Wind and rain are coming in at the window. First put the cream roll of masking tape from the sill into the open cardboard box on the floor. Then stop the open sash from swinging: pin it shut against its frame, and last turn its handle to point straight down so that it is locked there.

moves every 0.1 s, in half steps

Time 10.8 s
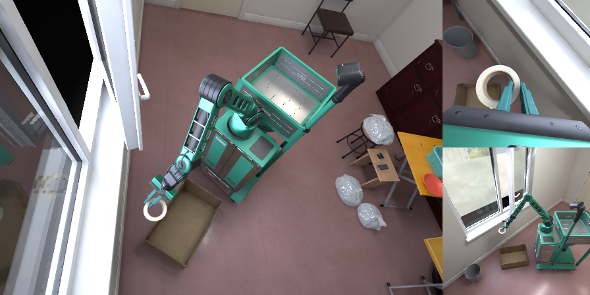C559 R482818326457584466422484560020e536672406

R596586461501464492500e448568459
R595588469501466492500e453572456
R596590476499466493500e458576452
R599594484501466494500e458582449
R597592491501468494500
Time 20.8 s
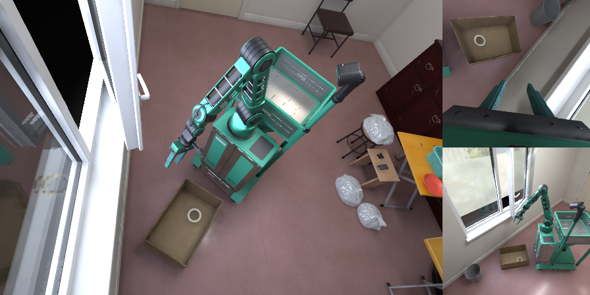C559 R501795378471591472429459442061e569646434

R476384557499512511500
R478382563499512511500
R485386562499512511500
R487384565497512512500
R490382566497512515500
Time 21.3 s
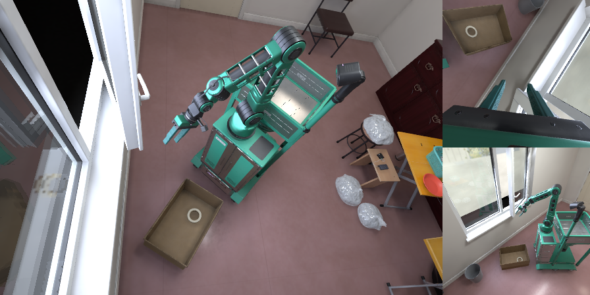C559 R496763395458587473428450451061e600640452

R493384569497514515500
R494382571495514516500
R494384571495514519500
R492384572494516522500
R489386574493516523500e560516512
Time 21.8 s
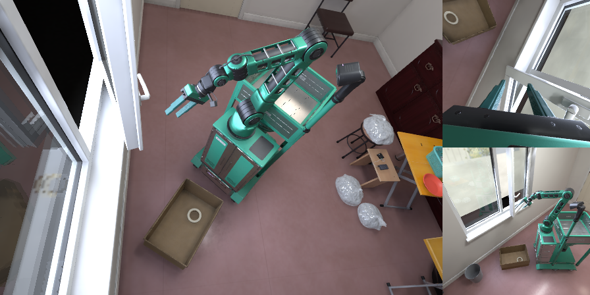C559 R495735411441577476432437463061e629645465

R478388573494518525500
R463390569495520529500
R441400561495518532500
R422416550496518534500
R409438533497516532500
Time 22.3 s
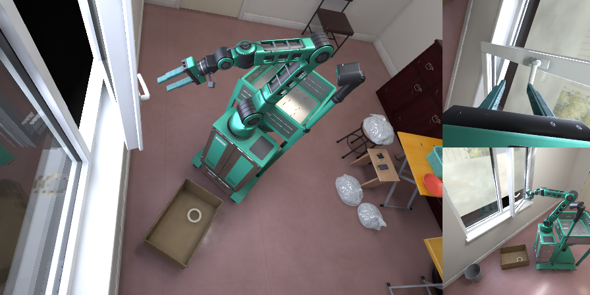C559 R479706429418555484449417478061e639648465

R407466517499512528500
R409488507500508520500
R420506498501506512500
R438516495501502507500
R456518496
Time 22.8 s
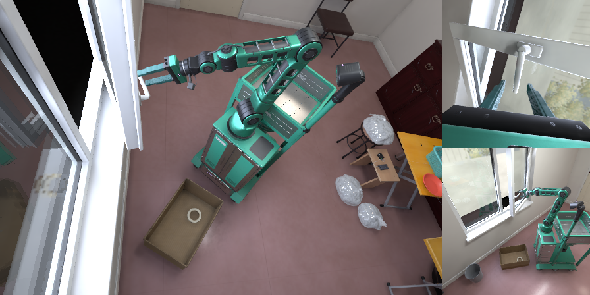C559 R458705429411544489459411480061e621642459

R472514499
R484508499
R493502501
R497500502
hold
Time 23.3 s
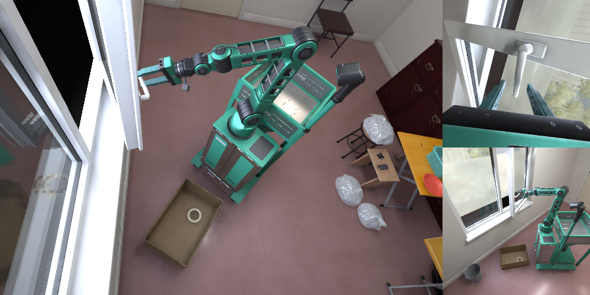C559 R455707429411544489459411480061e616641458

hold
hold
hold
R504498505
hold
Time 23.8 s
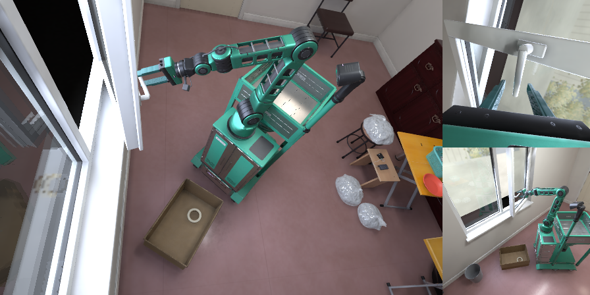C559 R455707429411543489459411480061e616641458

hold
hold
R500498503500500500460
R500498503500500500460
R502498503500500500460
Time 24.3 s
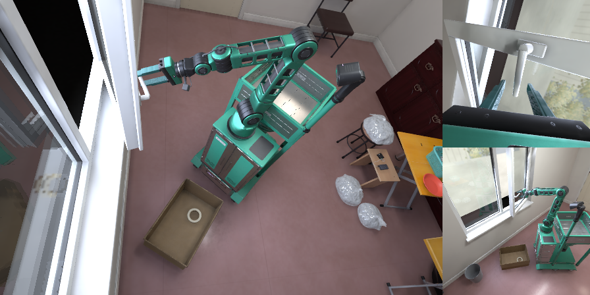C559 R455707429411544489459411480056e616641458

R502498503
R502498503500500500460
hold
hold
hold
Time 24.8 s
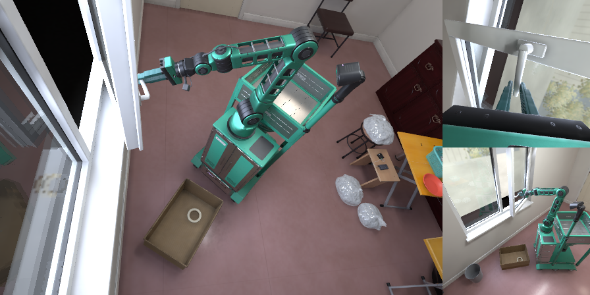C559 R455707429411543489459411480017e616641458

hold
hold
R496500501498502501500
R486500495498504504500
R470498488496508505500
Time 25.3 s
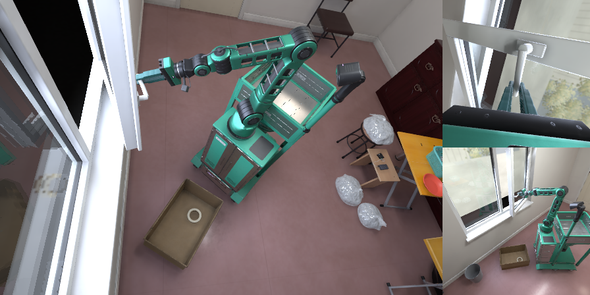C559 R454707428410542490460410481017e615641457

R452498481496512508500
R434498473494516515500
R418496470492518519500
R410496469493518521500
R405496472493520521500
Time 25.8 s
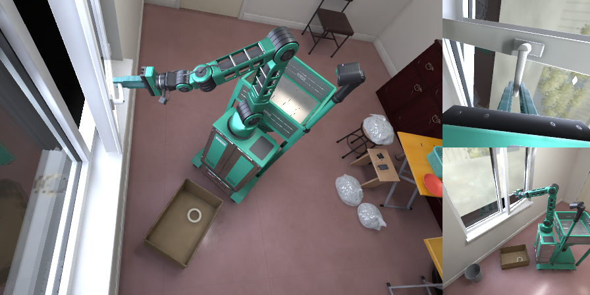C559 R435706420404530502470405491017e592641449

R410496476495518519500
R418496480497516515500
R433496486497514512500
R450496491499510508500
R468498495499506506500
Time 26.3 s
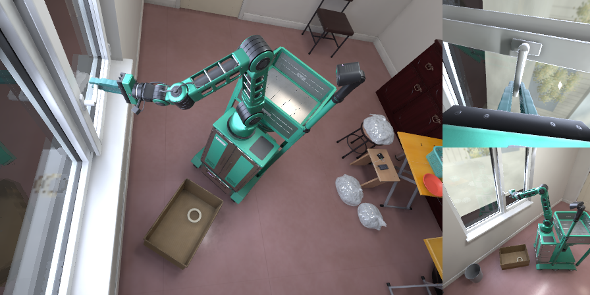C559 R415706415403518516481402497017e568646436

R483498498500504503500
R494498499
hold
hold
hold
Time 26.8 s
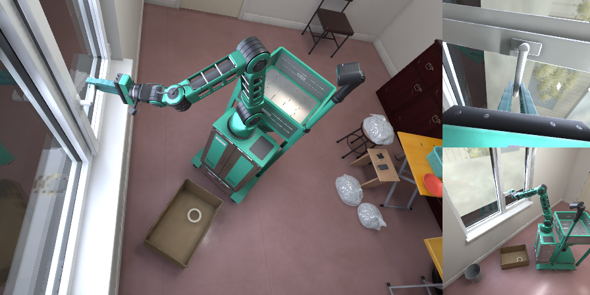C559 R412706414403517518482402498017e565647435

R497498500
R493498498500502500500
R489498499
R489498499500502500500
R490498497
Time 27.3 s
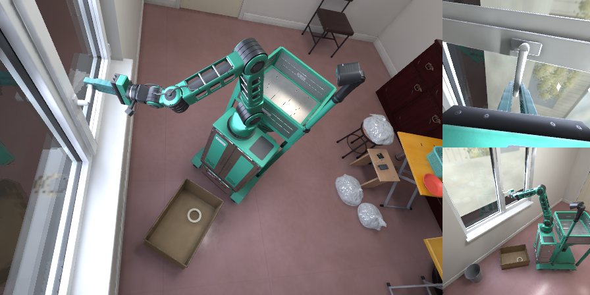C559 R410706414403517520482402498017e563648433

R501498502
hold
hold
R501498502
hold
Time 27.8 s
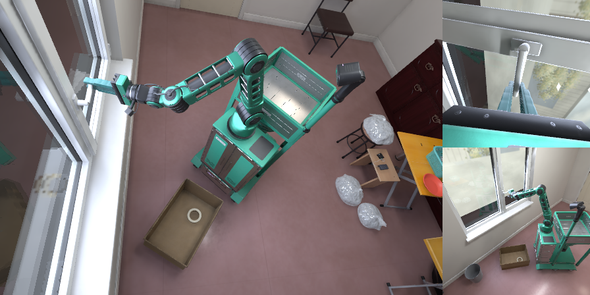C559 R410706414403517520482402498017e563648433

hold
R501498502498502501500
R500500500
R497506500490502500500
R496514498482500499500
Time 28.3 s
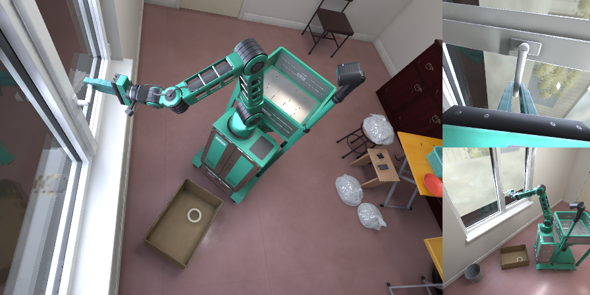C559 R410706414403516520483401499017e563649433

R496528495469500496500
R496540495459500493500
R495548491457500490500
R497550487454498490500
R498550484454498490500
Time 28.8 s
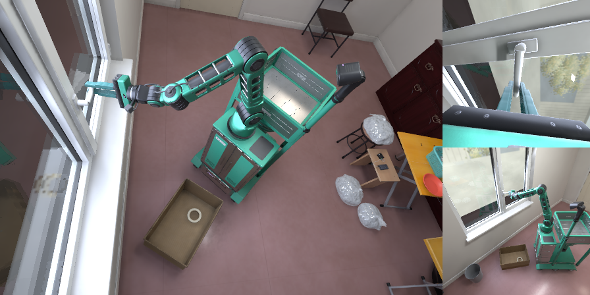C559 R410712413404523514482407531018e563648435

R497548480456498489500
R497546477457498490500
R498544474455496492500
R498544468454496490500
R499542466454496490500
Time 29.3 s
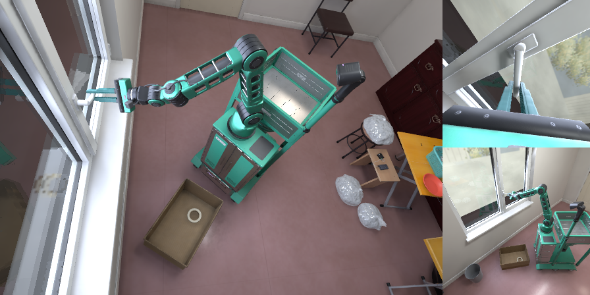C559 R410719409404529506479421558018e563648438

R499540463454496490500
R499538460455496492500
R500534457455496492500
R498532456455494492500
R499528453454494493500
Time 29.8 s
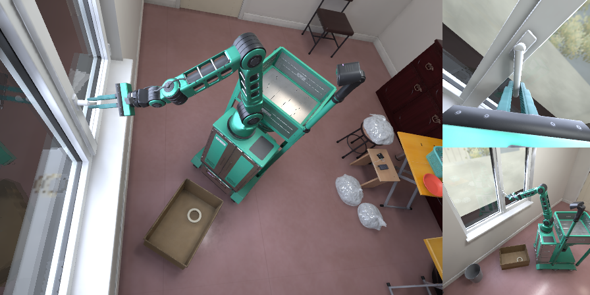C559 R411726403406533493477450583018e561648439

R499526450454494493500
R499522450457494493500
R500518447455494494500
R500514444454494493500
R500510444454494493500
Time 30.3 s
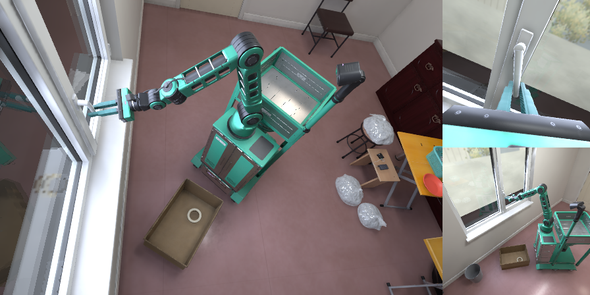C559 R412729395407532482475482595018e559649441

R500506444455494494500
R500502447458494495500
R499500450462494497500
R498498456468494497500
R498496458473494498500
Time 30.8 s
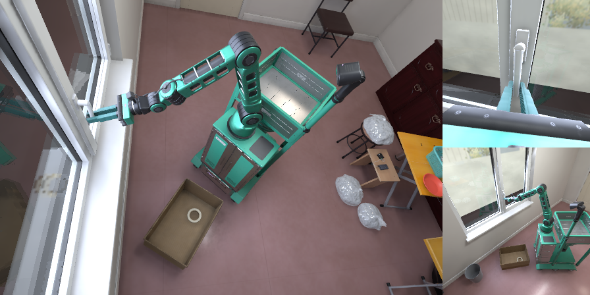C559 R412730388408528474475509597019e557649441

R499496463476494498500
R499496463479494499500
R498496461483492498500
hold
hold
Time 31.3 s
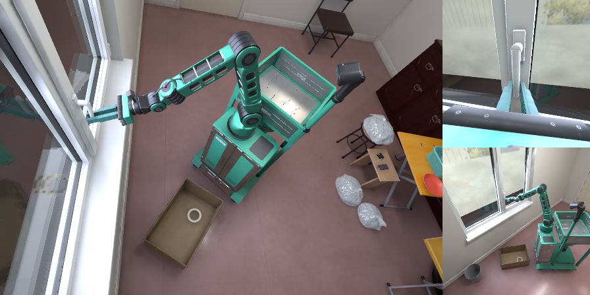C559 R412730388408527473476515596020e557650442

R500496474493496501540
R502496486498500501540
R503496488498500501540
R504496489494498499540
R506494508494500499524
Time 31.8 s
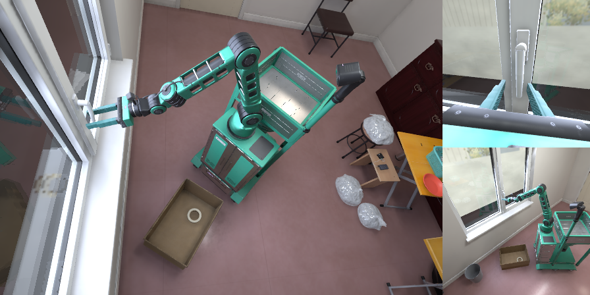C559 R413730386407527474477514596060e557650441

R519490508
R534488511
R548484516
R564482521
R578478523
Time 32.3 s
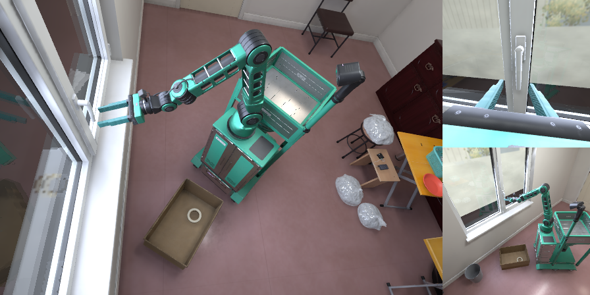C559 R425727390407526473477515596070e567646443

R587478524
R590478524
R588478523
R576482520
R554488514
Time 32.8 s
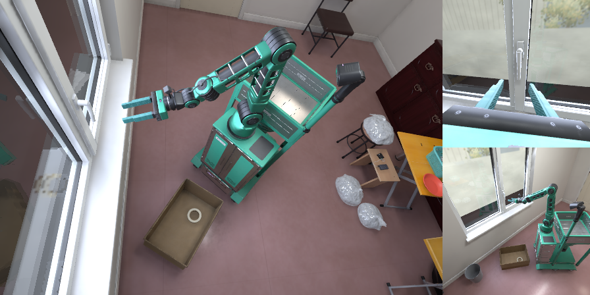C559 R447722395407526473477515596070e590641448

R534492511
R515496506
hold
hold
hold
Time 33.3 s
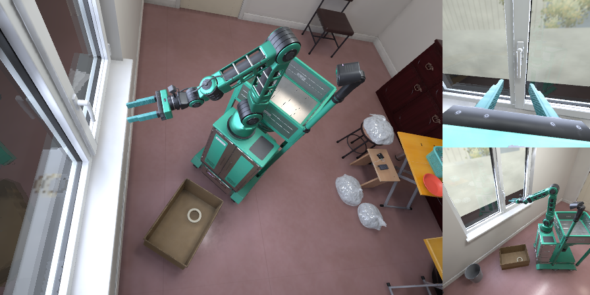C559 R450721396407526473477515596070e594641449

hold
hold
hold
hold
hold
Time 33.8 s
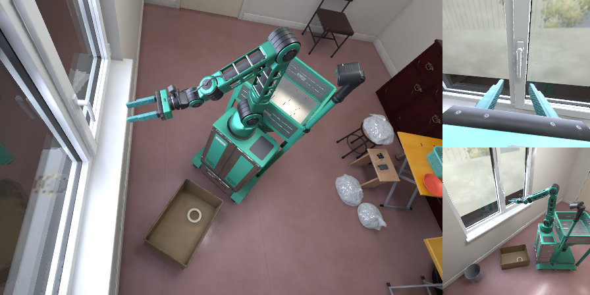C559 R450721396407526473477515596070e594641449

done
